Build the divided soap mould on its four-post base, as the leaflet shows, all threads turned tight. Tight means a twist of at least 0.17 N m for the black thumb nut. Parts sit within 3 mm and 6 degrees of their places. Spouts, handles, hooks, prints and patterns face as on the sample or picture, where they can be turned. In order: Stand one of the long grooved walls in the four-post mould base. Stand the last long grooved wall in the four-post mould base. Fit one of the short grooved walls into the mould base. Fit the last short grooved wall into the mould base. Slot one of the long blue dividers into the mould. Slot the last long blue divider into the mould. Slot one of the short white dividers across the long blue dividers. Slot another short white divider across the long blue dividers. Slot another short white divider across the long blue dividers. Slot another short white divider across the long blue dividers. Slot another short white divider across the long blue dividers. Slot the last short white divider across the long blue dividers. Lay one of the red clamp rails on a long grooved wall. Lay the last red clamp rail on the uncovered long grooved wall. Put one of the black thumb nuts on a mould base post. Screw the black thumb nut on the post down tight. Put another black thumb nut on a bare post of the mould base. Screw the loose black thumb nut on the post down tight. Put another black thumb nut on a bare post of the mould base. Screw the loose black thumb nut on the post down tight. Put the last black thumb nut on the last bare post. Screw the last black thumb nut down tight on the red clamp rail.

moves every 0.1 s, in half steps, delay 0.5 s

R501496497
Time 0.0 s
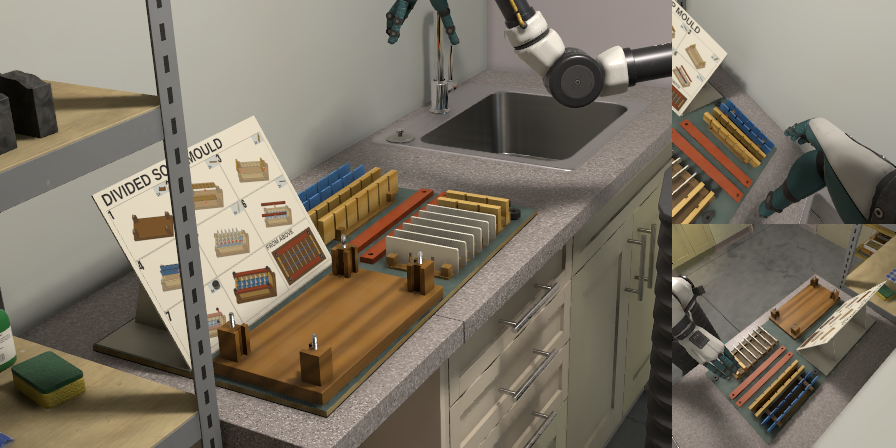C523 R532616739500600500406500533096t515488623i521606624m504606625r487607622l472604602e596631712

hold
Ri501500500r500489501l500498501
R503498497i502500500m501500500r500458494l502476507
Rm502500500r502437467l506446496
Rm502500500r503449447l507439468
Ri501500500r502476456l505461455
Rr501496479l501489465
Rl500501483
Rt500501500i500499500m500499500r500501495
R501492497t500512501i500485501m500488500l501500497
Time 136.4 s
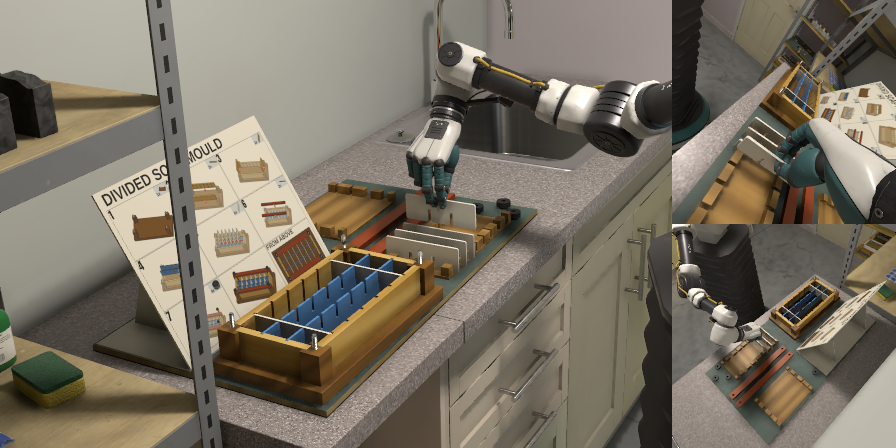C523 R533674685498600497449496414000t515540624i523554625m507553626r491540560l479540554e604634659

R438492403498502501500r500501499l500501499
R440496402
R440502402500502500500
R440506402r500502499
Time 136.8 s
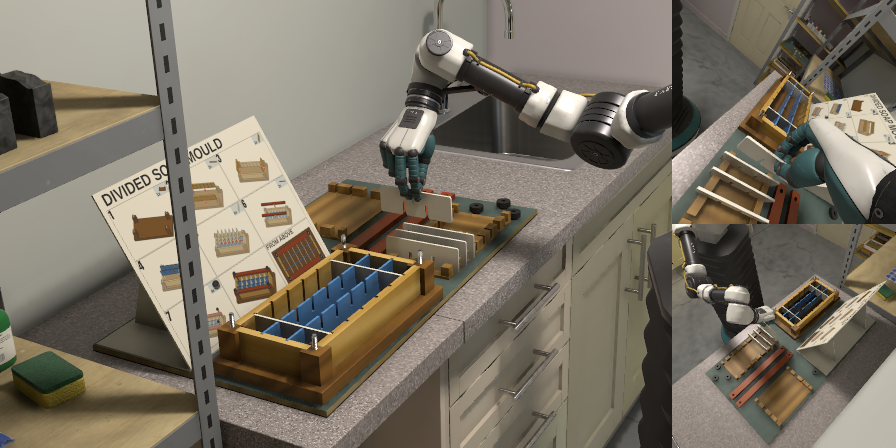C523 R521665668498600497448496415000t515540624i523554625m507553626r490540558l479540553e597638654

R446512410
R455516426501500502500
R470518448
R488520473
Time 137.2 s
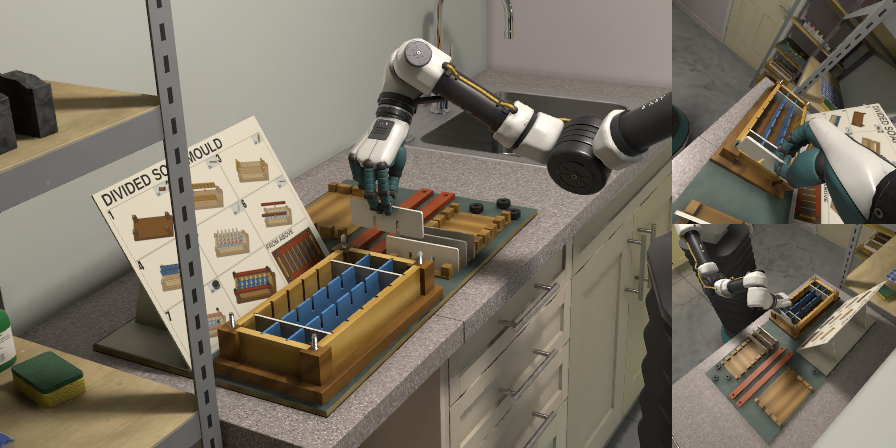C523 R508663649498600496447496415000t515540624i523554625m507553625r490541557l478541551e586644642

R499514492
hold
hold
hold
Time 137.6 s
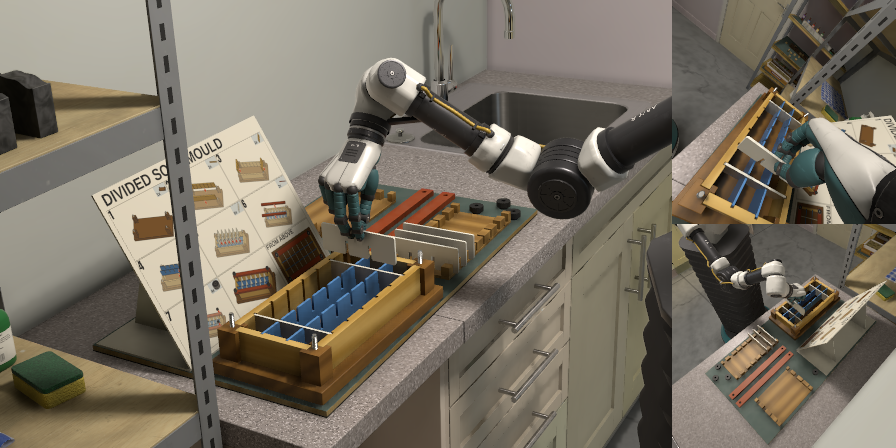C523 R497666631498600496447496415000t515540624i523554625m507553625r490543556l478542551e576646627

hold
R503496497500496500500
R503496497499494503500
R503496497499492503500
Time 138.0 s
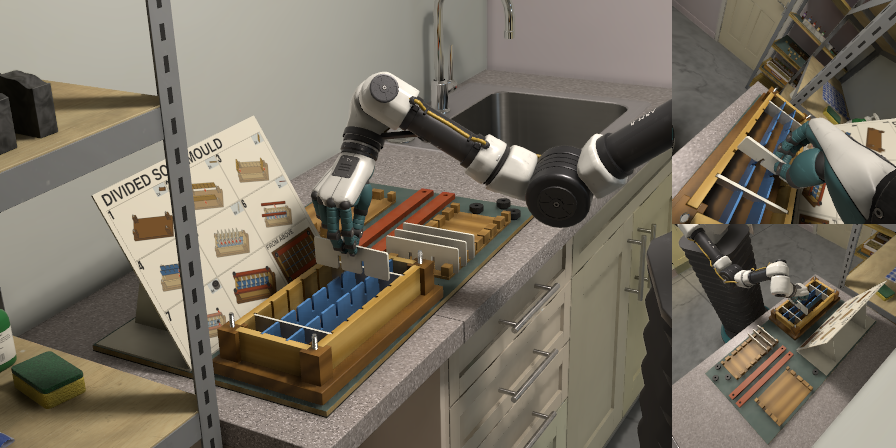C523 R495669628498600497447496416000t515540624i523554625m507553625r490543556l478542551e575648624

R504498498500494504500
R505498498502496504500t500516494
R506502495502498505500
R504506494502498505500
R503510497502500504500
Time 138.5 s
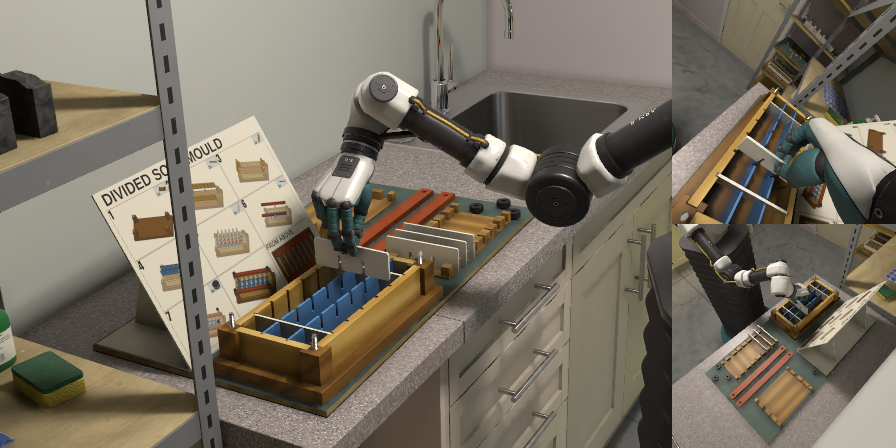C523 R495669628498600496448496415000t515540624i523554625m507553625r490543556l478542551e575647624

R501510497
R503508497
R502504499
R502500499500502500500
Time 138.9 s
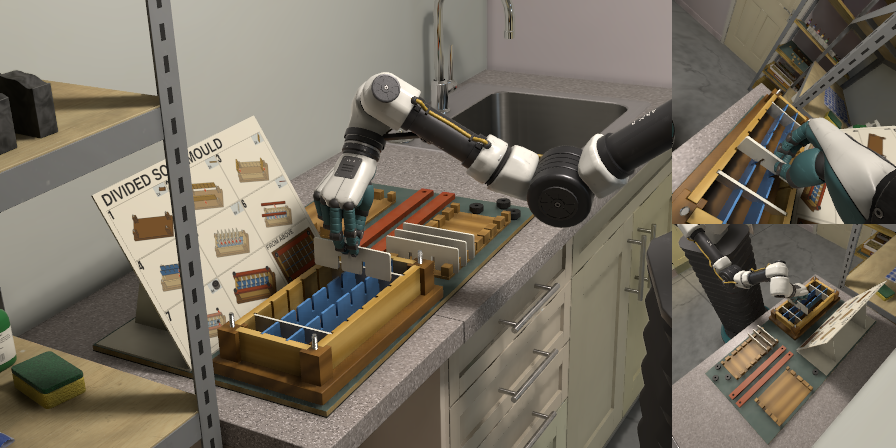C523 R495670628495600496451494413000t515540624i523554625m507553625r490543556l478542551e576648624

R501498497499500498500
R500500496498496496500
R498502496498498496500
R500504500498500495500
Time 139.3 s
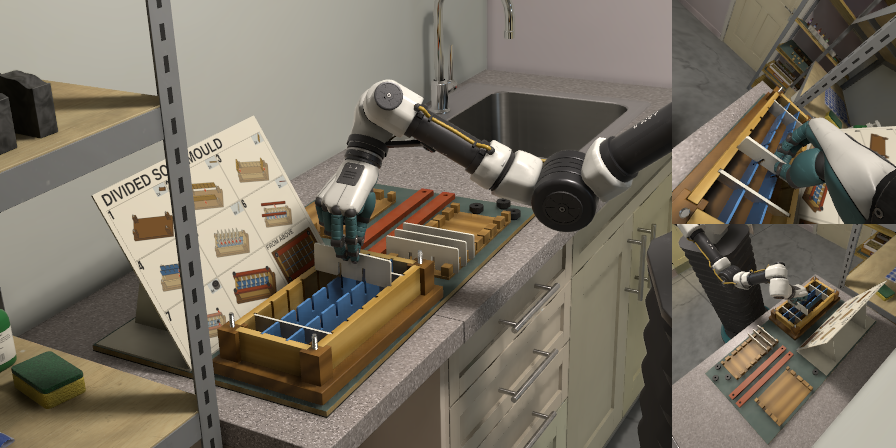C523 R495673628493600497452494413000t515540624i523554625m507553625r490543556l478542551e577650624

R500502500498502496500
hold
hold
hold
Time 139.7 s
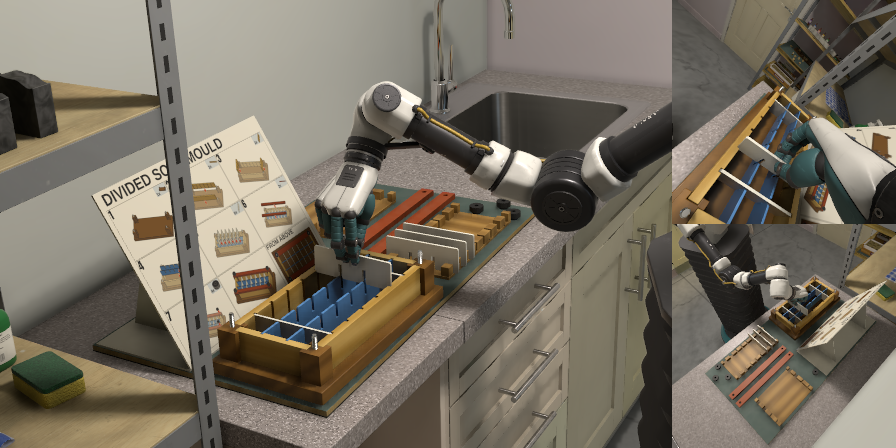C523 R495673628494600497452494413000t515540624i523554625m507553625r490543556l478542551e577649624

hold
hold
R502496499
hold
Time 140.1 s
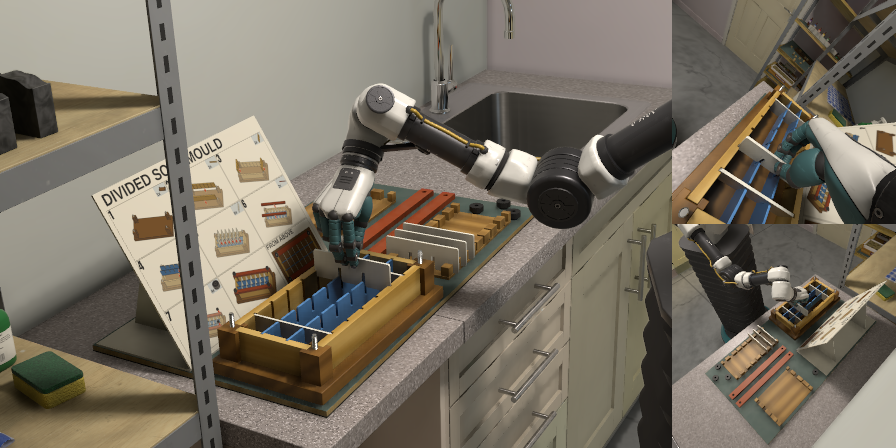C523 R495675628497600495451494413000t515540624i523554625m507553625r490543556l478542551e576648623

hold
R502508499
R502522499
R503534497
R501534497
R503528497
R503520497t500512496i499494497m499493497
R503510497t500504499i500498499m500498499
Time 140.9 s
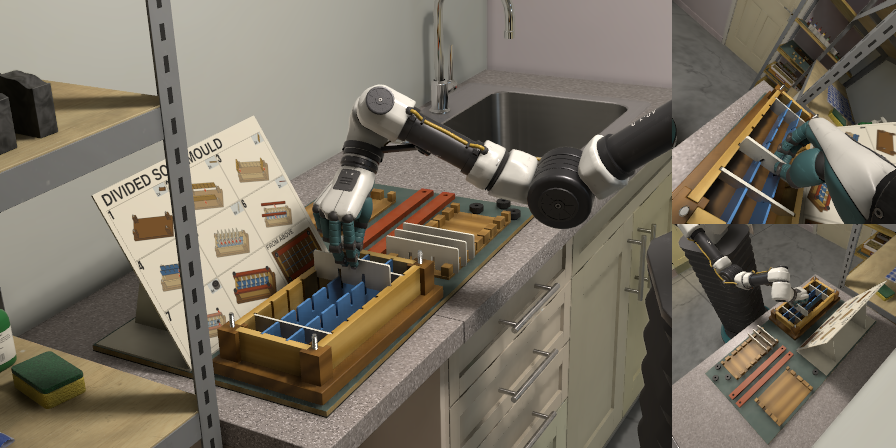C523 R495676628497600495451494413000t515540624i523554625m507553625r490543556l478542551e576648623

Rt500499500i500501500m500501500
Rt500497500i500503500m500503500
Rt500495500i500505500m500505500
Rt500494500i500506500m500507500r500498504l500500503
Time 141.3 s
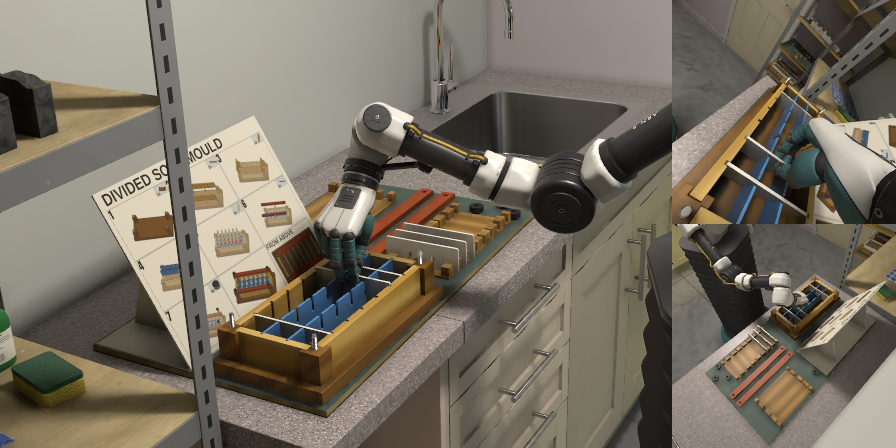C523 R495683628497600495451494413000t515540624i523554625m507553625r490543556l478542551e577650623

R501498497t500496500i500504500m500505500r500499503l500499503
Rr500498507l501498506
R501490497r500500504
R501478497r500500504l500500503
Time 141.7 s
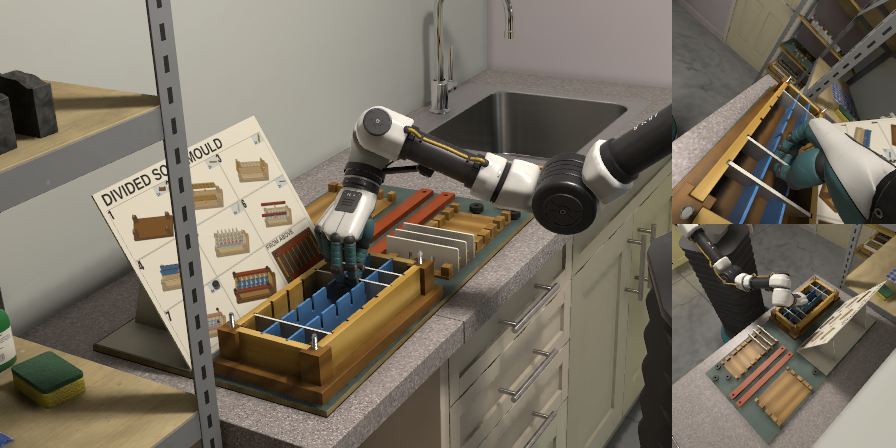C523 R495684628497600495451494413002t515538624i524555625m507555626r490543556l478542551e577650622

R506468504r500500502l500500502
R516464515r500500502
R530466537
R546470558r500499501l500500501
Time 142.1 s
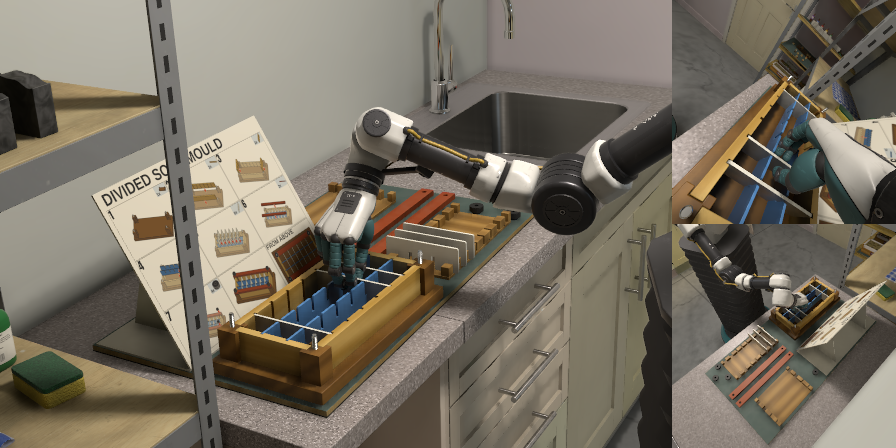C523 R495684628497600495451494413013t515533624i524561625m507561625r490541561l479540556e577650622

R559480577501500497500r500499501
R562492584
R565502585r500500501
R564504583500502500500l501499500
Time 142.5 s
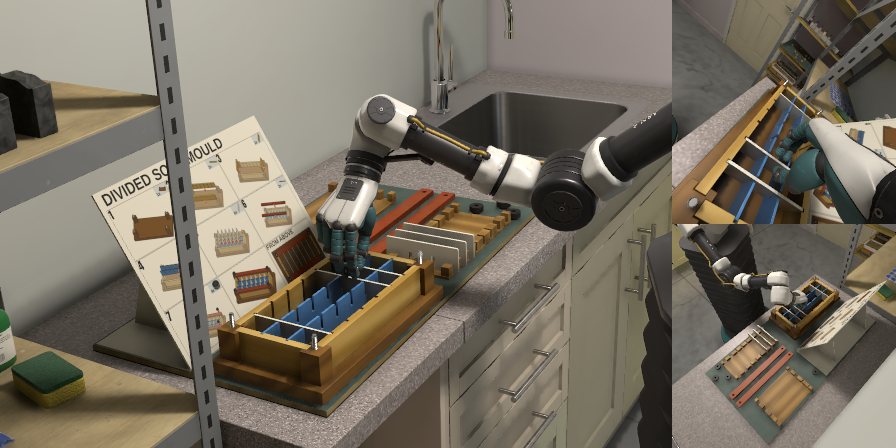C523 R496679630496600496451494413013t515533624i524561625m507561625r490541564l478540558e577650624

R565506585
R562504584
R563504586502502499500
R563504586
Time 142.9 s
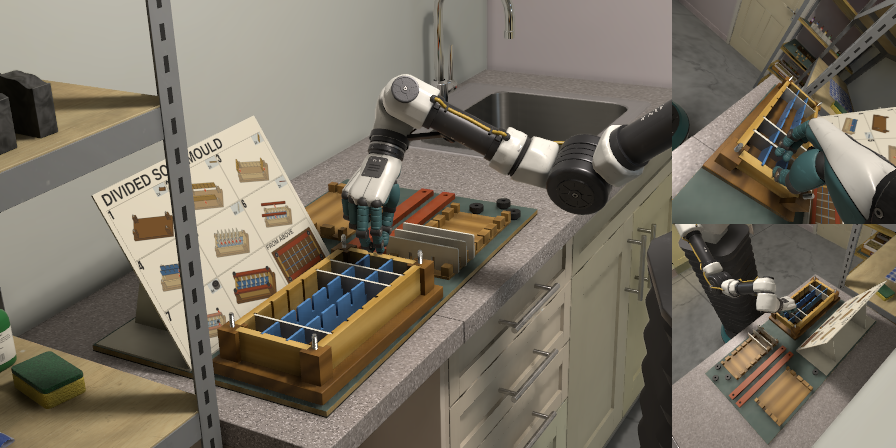C523 R508676646497600496451495413013t515533624i524561625m507561625r490540565l478540559e586648636

R560502578
R550502567
R537506547
R520510526
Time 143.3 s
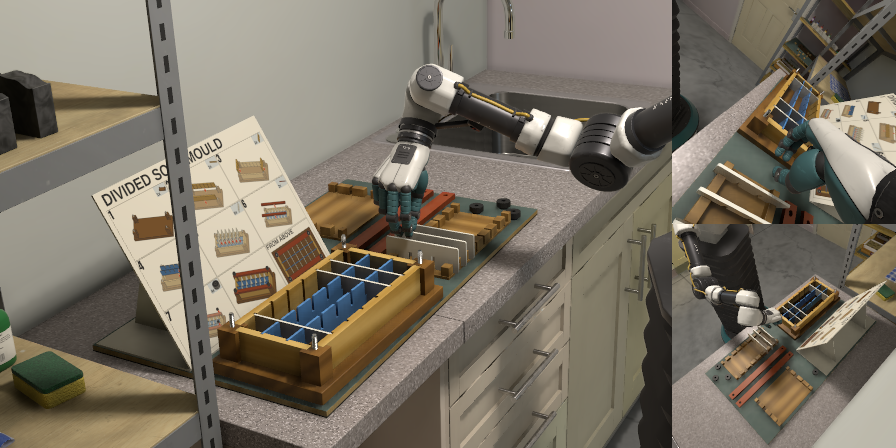C523 R520678664497600496451495413013t515533624i524561625m507561625r490540566l479539559e597644649

R509510505
hold
hold
R501496497
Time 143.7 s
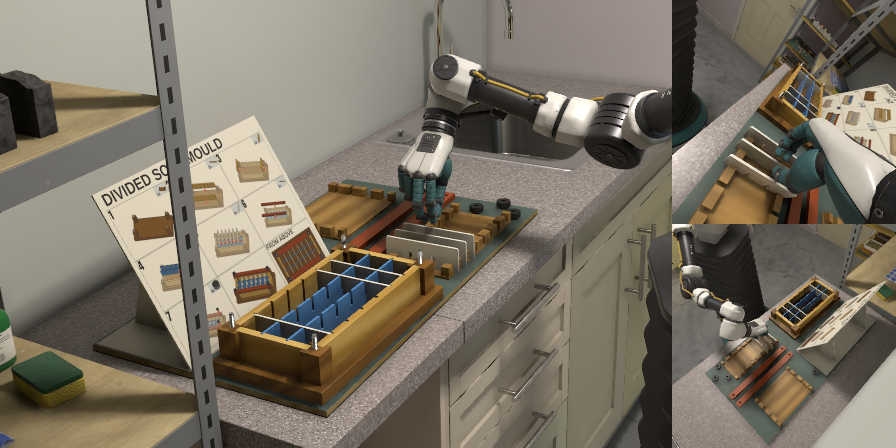C523 R530679679498600496450496414013t515533624i524561625m507561625r490540566l479539559e604638657

hold
hold
R503504497500502500500
R505514498
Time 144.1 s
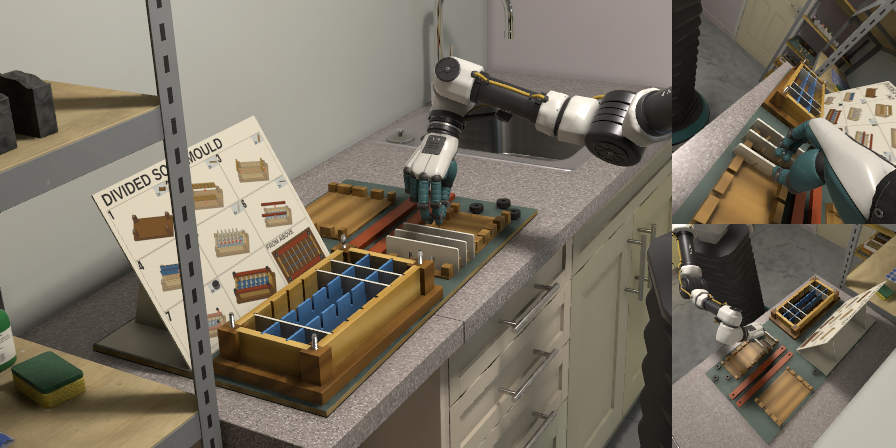C523 R533681682498600496450496414013t515533624i524561625m507561625r490540566l479539559e605638657

R505522498
R504524498t500505500i500496500m500495500
R501520497
R501514497t500505500i500495500m500494500
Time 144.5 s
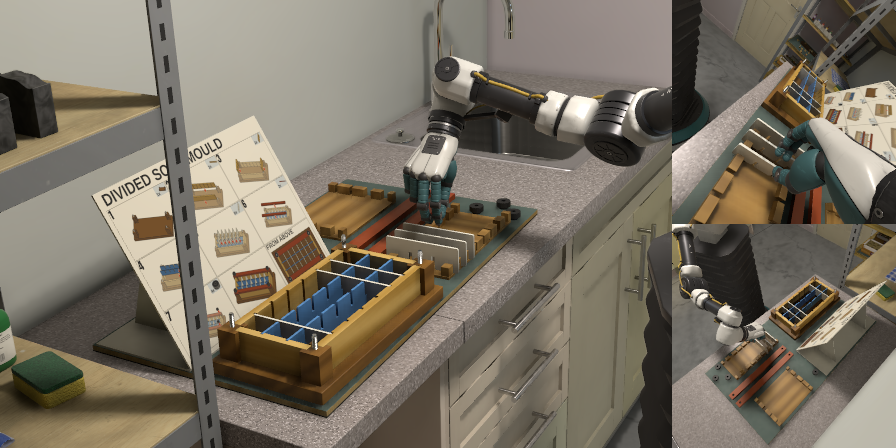C523 R533681683498600497450496414013t515533624i524561625m507561625r490540566l479539559e605637657

R501506497t500505500i500495500m500494500
R503500497t500504500i500495500m500494500
Rt500499500i500495500m500499500
Rt501505498i500499499m499497498
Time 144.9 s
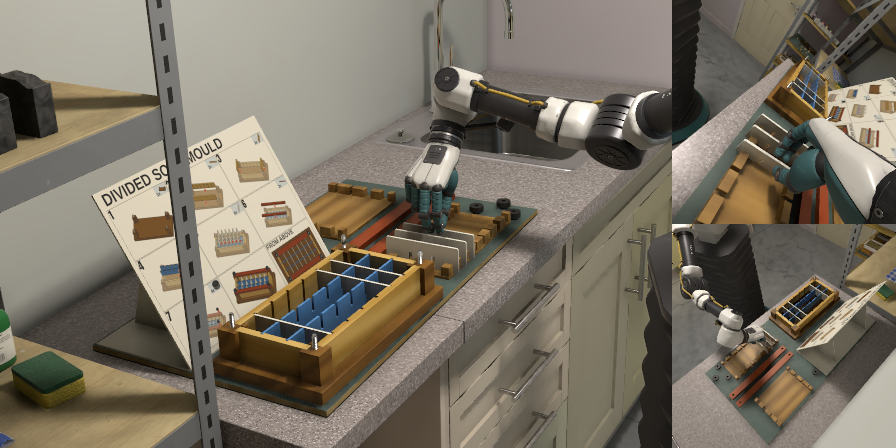C523 R533687683498600496449496414009t515535624i524559625m507559626r490540566l479539559e605639656

Rt501513496i499497498m499495497r500500498l500501498
R501490497t502519493i498495497m499492496r500500497l500500497
R501474497t502518493i498493497m499492496l501500497
R500452491i498492497m499491495r500500497l501500497
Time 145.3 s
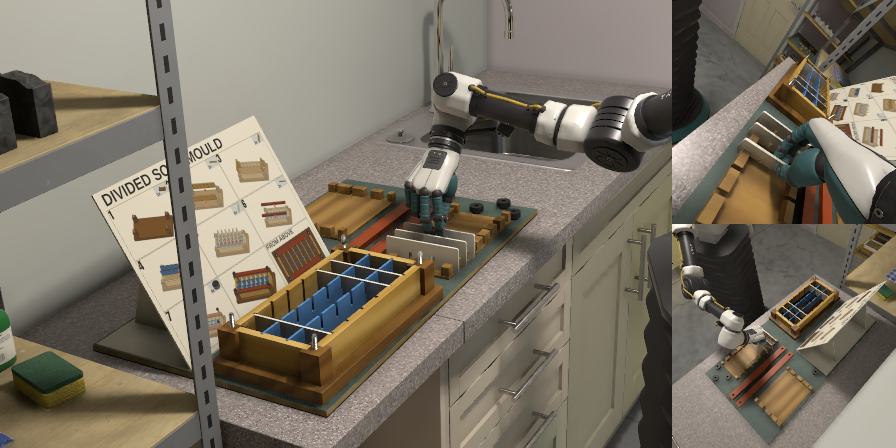C523 R533688683498600496449496414001t515538625i524554626m507553626r490540566l479539559e604639656

R498432481r500500497
R489424461l500500498
R476424436500502500500r500500497l500500498
R462436416
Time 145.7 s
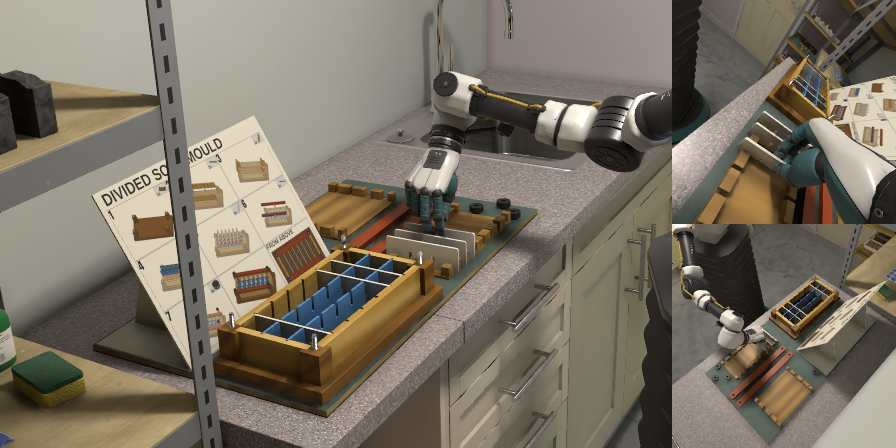C523 R533688683498600496449496414000t515540624i523554625m506554626r490540564l479539557e604639656

R451452406499502498500r500501497l500501498
R442468401500502500500
R439480400500504500500
R438486401r499501498l500501499
